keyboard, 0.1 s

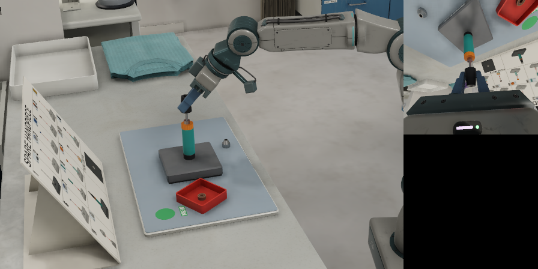R -72 669 1431, -62 77 16, -26 -1 -97, 25. Base. Camera 852, -2 47 88, 100 5 0

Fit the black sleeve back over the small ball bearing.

> f8 x25
